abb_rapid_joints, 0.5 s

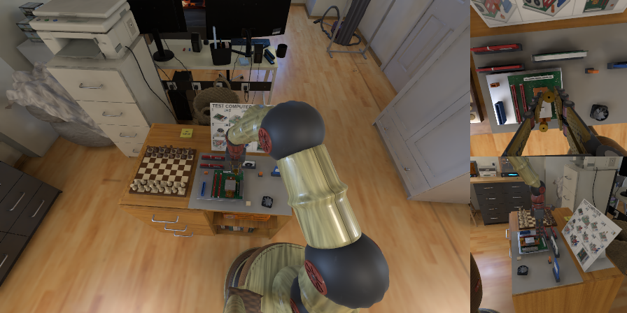R joints -31 18 37 89 -1 35 -152, 506 289 126, 0 -1 -100, 7 -100 1, 24. Torso joints 226. Camera 47 209 964, 54 10 -84, 18 -98 0
MoveAbsJ [-31.4,18.4,37.4,89.0,-0.7,34.8,-152.0], vmax, fine, tool0;
g_MoveTo 24.4;
Set_torso [226.1];

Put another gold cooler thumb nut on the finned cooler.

MoveAbsJ [-33.9,20.0,38.1,88.3,0.3,33.1,-167.5], vmax, fine, tool0;
g_MoveTo 14.7;
